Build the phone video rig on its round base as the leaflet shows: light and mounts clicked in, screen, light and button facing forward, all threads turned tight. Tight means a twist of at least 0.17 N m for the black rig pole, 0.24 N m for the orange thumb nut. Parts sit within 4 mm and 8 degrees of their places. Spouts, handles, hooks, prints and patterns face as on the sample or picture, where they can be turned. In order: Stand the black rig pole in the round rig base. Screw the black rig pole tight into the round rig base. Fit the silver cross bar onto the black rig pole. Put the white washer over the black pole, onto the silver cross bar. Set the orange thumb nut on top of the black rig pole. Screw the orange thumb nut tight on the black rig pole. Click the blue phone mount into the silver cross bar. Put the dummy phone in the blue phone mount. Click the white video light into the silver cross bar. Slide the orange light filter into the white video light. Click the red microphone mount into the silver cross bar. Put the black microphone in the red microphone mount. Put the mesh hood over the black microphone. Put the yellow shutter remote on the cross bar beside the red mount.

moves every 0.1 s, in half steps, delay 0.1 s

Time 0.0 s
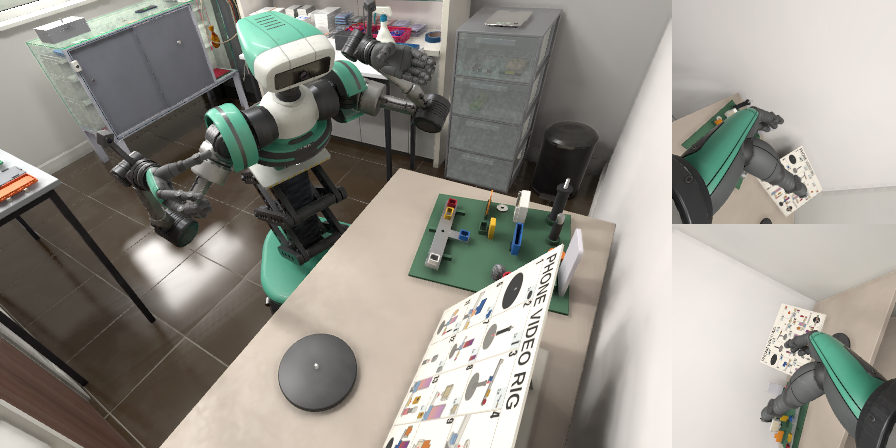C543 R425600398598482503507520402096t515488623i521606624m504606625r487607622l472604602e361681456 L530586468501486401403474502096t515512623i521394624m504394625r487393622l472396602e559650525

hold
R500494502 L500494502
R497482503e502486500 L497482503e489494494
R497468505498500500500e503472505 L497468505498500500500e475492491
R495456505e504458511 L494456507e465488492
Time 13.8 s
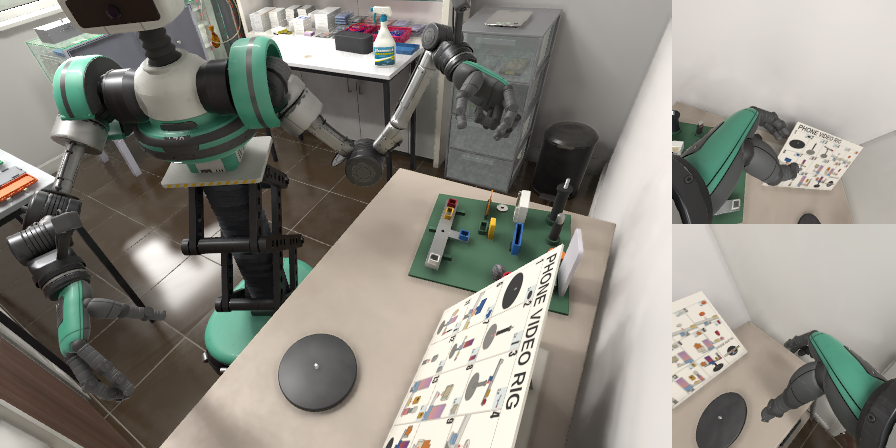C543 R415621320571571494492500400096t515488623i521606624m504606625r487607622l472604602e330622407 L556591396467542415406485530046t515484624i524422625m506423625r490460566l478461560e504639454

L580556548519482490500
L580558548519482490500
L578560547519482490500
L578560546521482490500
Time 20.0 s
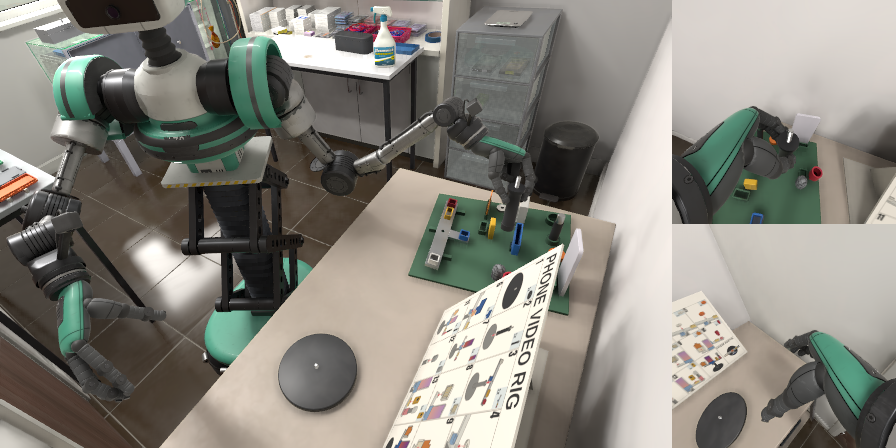C543 R415621320570571494492500400096t515488623i521606624m504606625r487607622l472604602e330622407 L571634398502572430400501497018t515470624i524438625m506436625r490457556l478459551e484652459

L399498439502508502500e455518499
L399500439e456516495
L397502437500506500500
L399502437500506500500e465510509
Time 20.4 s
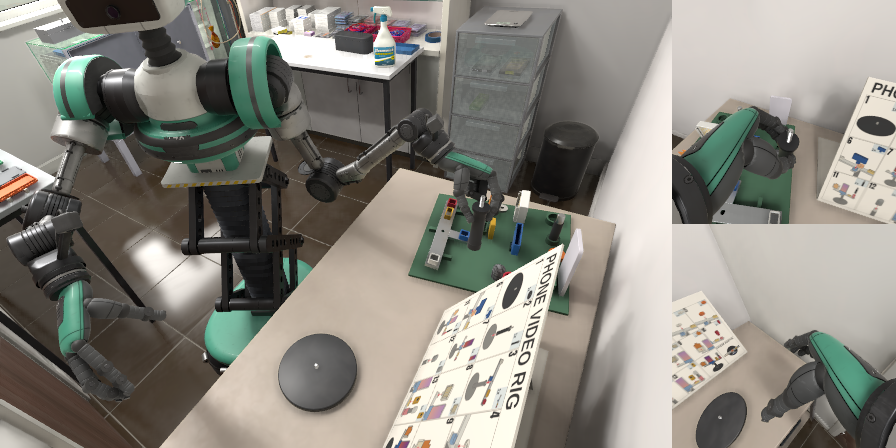C543 R415621320570571494492500400096t515488623i521606624m504606625r487607622l472604602e330622407 L550634386500572431400500501018t515470624i524438625m506436625r490457556l478459551e474656459

L401504438500508500500e492502535
L402506440502506500500e517492553
L400510440502506500500e520492539
L400510440500506500500e507496514
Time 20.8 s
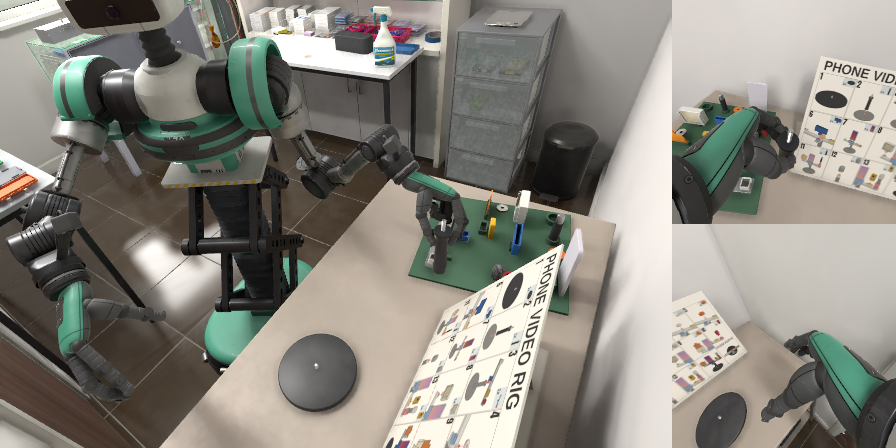C543 R415620320571571494492500400096t515488623i521606624m504606625r487607622l472604602e330622407 L530635374497573431400500505018t515470624i524438625m506436625r490457556l478459551e475655466

L399514439500506500500e504500499
L399514439502506500500e508498490
L400516440502506500500e501500478
L402518440500506502500e487506465
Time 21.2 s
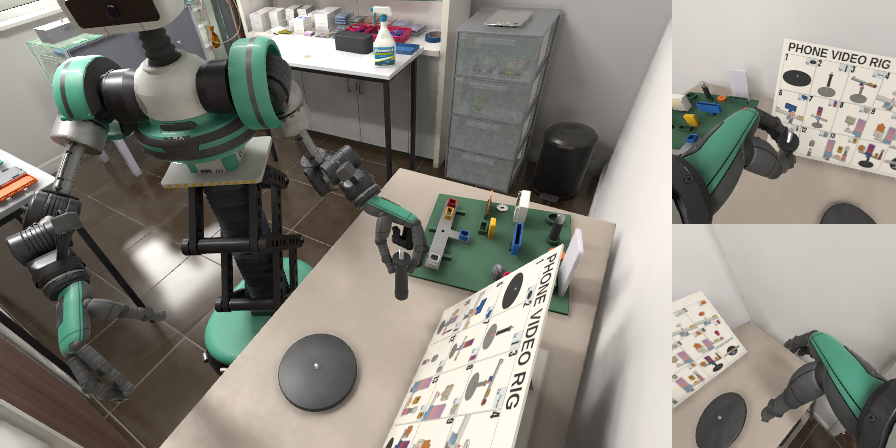C543 R415621320571571494492500400096t515488623i521606624m504606625r487607622l472604602e330622407 L509639361495573432400500508018t515470624i524438625m506436625r490457556l478459551e475655464

L400520440500506502500e478508460
L400520440500508500500
L400522440e477504456
L402526442502506500500e491500455
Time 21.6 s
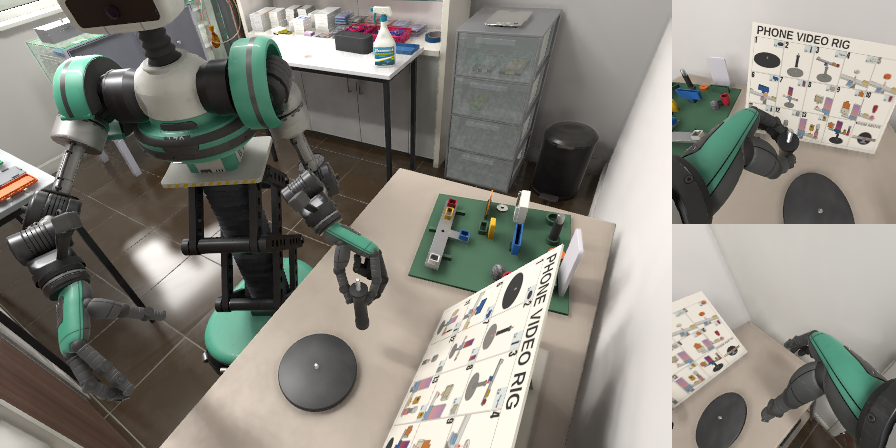C543 R415621320571571494492500400096t515488623i521606624m504606625r487607622l472604602e330622407 L489643349492573432401500512018t515470624i524438625m506436625r490457556l478459551e471657456

L409528446502506500500e499496457
L421526450500506500500e492496463
L440526465e485500476
L461520479
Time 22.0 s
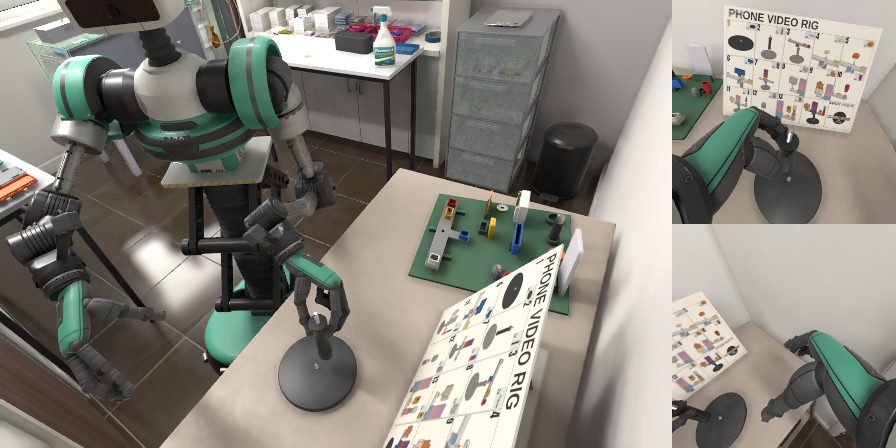C543 R415621320570571494492500400096t515488623i521606624m504606625r487607622l472604602e330622407 L472649339490574433401500515018t516470624i524438625m506436625r490457556l478459551e469656448

L483512492500502500500
L495504497
hold
hold
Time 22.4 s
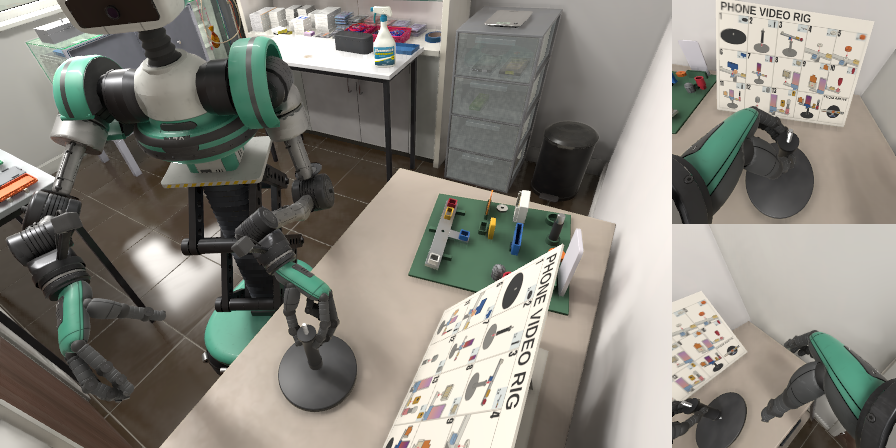C543 R415621320571571494492500400096t515488623i521606624m504606625r487607622l472604602e330622407 L470651338489574433401500516018t516470624i524438625m506436625r490457556l478459551e468656448

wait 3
L500504502500502500500
L497508503
L497510503502502500500
L498512502
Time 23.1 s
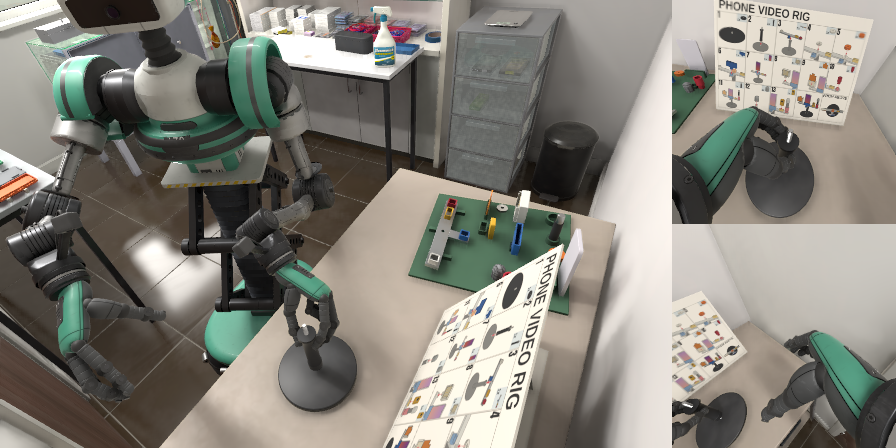C543 R415621320571571494492500400096t515488623i521606624m504606625r487607622l472604602e330622407 L470652339489574434401500517018t516470624i524438625m506436625r490457556l478459551e468656449

L500512502
L500512502
hold
hold
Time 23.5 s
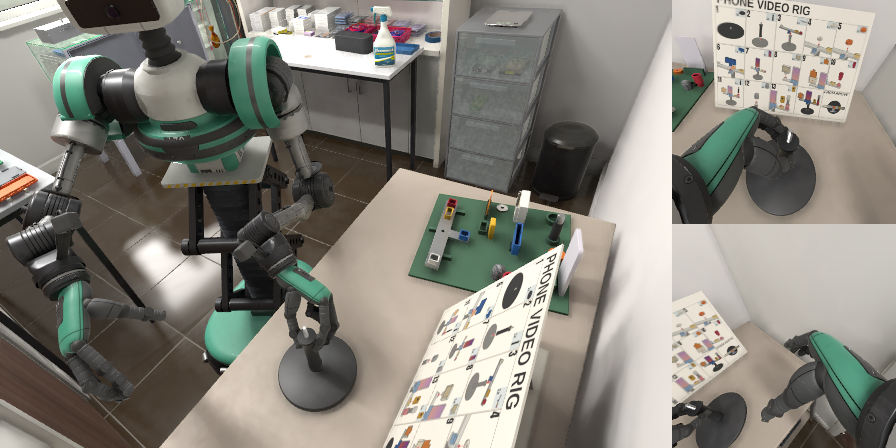C543 R415621320571571494492500400096t515488623i521606624m504606625r487607622l472604602e330622407 L470654339488574434401500517018t516470624i524438625m507436625r490457556l478459551e468657450

L500502500
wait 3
Ri501500500r500492501l500499501
Ri502500500m501500500r500462496l502480507
Ri502500500m502500500r502437471l505448498
Rm502500500r502447450l507438471
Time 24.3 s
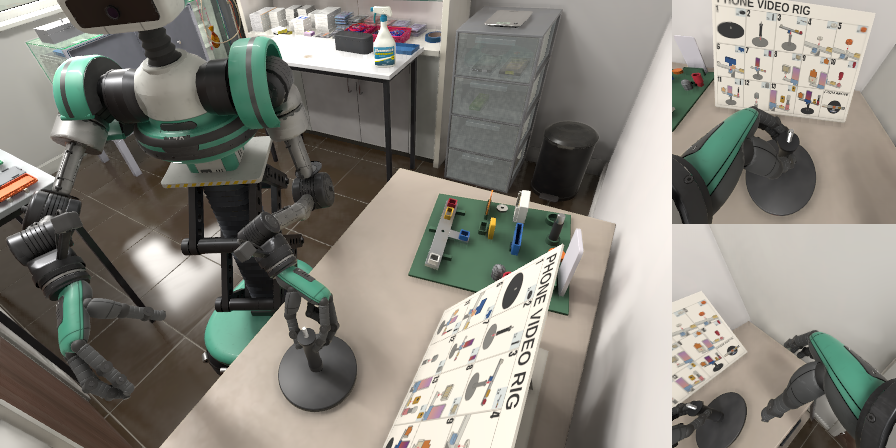C543 R415621320571571494492500400096t515488623i522605624m505606625r487580621l473591608e330622407 L470654339488574434401500517018t516470624i524438625m507436625r490457556l478459551e468657450

Rr502475452l505460452
Rl502487462
Rl500500483
hold
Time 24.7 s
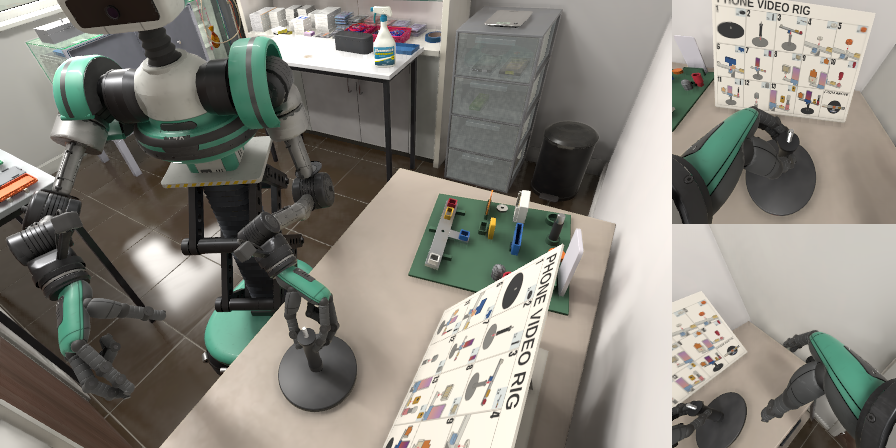C543 R415621320571571494492500400096t515488623i523606624m506606625r489540568l478538563e330622407 L470654339488574434401500517018t516470624i524438625m507436625r490457556l478459551e468657450

R505506503t500505501i500491501m500494500r501500498l500501498 Lt501491498i499504499m500505498
R517518506t500511501i500486501m500489500 Lt501500500i500501500m500501500
R534536513t500511501i501487500m500488500r500500499 L502502502t500501500i500499500m500499500
R549552519498498498500t500506500i501496500m500490500 Lt500501500i500498500m500498500
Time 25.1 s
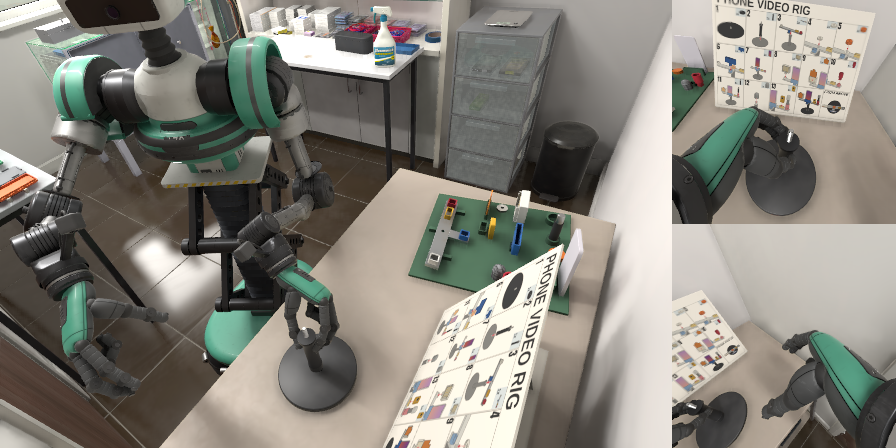C543 R417623321571571494492500400085t515496624i523594625m506598625r490540566l478539560e331624407 L470654339488574434401500517021t516471625i524437625m507435626r490457556l478459551e468657450

R558566523495496495500t500505500i500498500m500495500l501500500 L500500500t499502500i500498500m500498500
R562574526493494492500t500505500i500497500 Lt499502500i500497500m500497500
R566576526492494490500t500517501i499491501m500494500r500500498l501500498 L501492506t499508500i500492500m500492500r500502504l500501502
R566576526492492488500t500505500i500498500m500497500r501500500l500500499 L502482517t499511500i500488500m500490500r500501504l500502505
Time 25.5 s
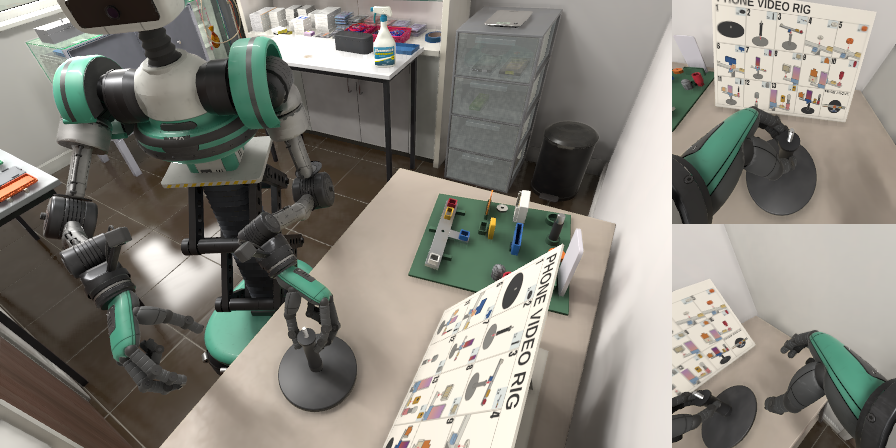C543 R429637326573568495495497400072t515503624i524589625m506591625r490540566l479539560e337631412 L470655339488574434401500517026t516474625i524434625m507432626r490457556l478459551e468657450

R566576526492492488500t500497500i500503500m501500500r500500501l500499500 L506470528t500509500i499491500r500502507
R566576526492492488500m500503500r500500501l500500501 L507464534
R566576526492492488500m500502500e536524522 L506468530502502498500t500501500r500500503l501500502
R566576526494494490500e539516519 L501476513507506497500r500500502
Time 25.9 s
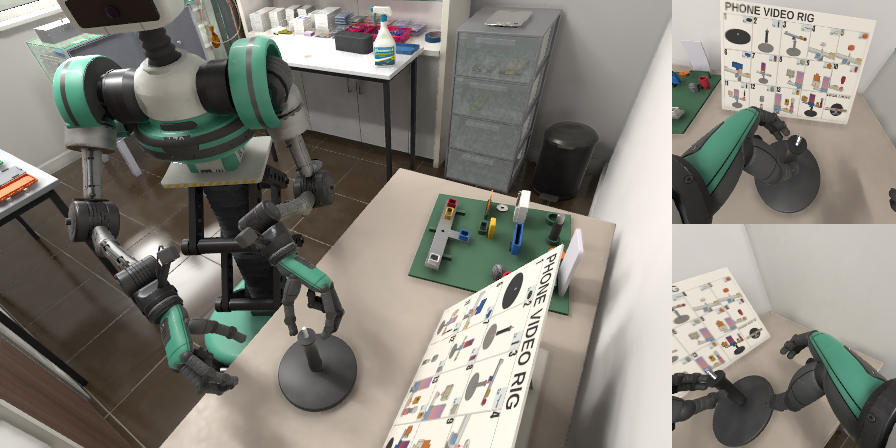C543 R443652331579561496501492400071t515504625i524590626m506590625r490540566l479539559e345637417 L471649345488574434402500517046t515483625i524424625m507423626r490459563l478461556e469657453

R564574526495496495500e539506508 L500482500513512497500r500500502l501500502
R560568525e540498503 L501480494519520496500l500500502
R549556519e533492497 L502478492524524495500r500500502
R536538514e527492498 L502474492526526493500l500500501
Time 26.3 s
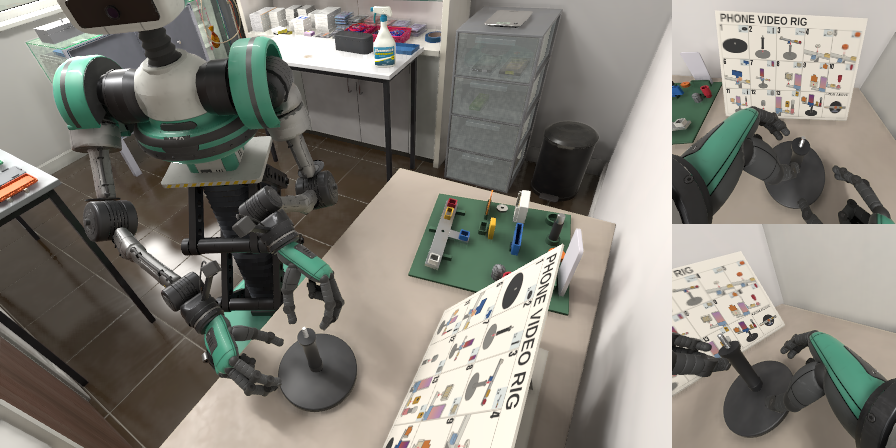C543 R456666336581558496503489401072t515503625i524590626m506590625r490540566l479539560e352637418 L471645345484581443404500527046t515483625i523423625m507423626r490459565l479461559e472655446

R521522509e517494498 L500474492526526491500
Re506498499 L500472490525526489500
R500502500 L500474490525528489500
L499474487525528489500
